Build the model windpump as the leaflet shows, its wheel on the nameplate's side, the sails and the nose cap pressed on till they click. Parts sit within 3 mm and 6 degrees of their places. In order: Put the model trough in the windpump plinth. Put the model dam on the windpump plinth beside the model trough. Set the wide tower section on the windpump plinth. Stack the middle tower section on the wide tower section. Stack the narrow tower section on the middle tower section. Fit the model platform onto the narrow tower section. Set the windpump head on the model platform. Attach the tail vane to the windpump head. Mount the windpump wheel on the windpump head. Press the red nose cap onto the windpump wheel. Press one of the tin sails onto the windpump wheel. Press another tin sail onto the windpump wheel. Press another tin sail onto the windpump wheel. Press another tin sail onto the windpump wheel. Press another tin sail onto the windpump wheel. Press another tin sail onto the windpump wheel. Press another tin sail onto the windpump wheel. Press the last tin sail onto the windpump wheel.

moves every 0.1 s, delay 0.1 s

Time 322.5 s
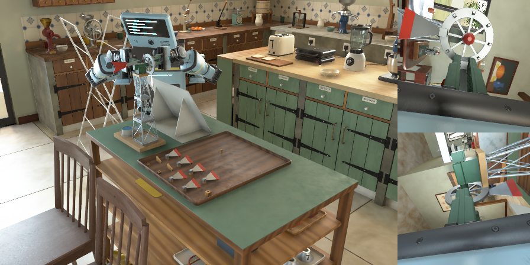C524 R429606693565497424503600499000e353648786 L437609700443500418499400501012e516647794

L495500496
L496499498
R500500500
L500500500
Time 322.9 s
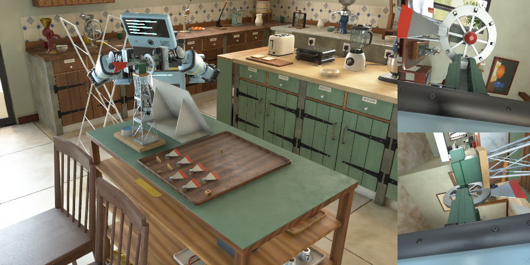C524 R430606693565496424504600498000e354648786 L436609699443500417499400501012e514646793

hold
hold
R501500501 L500500500500500499500
R502500501500501501500
R502500501 L499500498
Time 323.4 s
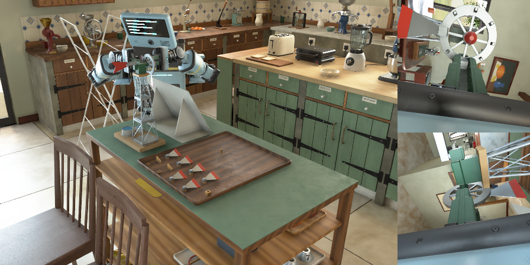C524 R431606693565496424504600498000e354648786 L436609699444500417498400501012e514646793

R502499501 L497500496
R501500501 L495500496
R501500501 L496500497
hold
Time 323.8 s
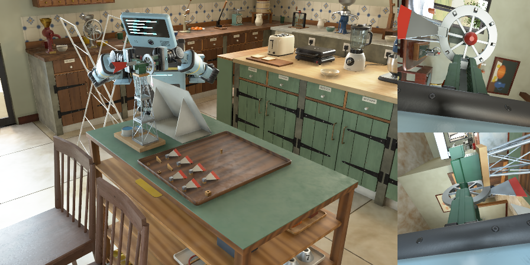C524 R431606693565497424503600498000e354648786 L435609698444500417498400501012e512646793

hold
hold
R505500504 L497500497
R508500507 L494500495
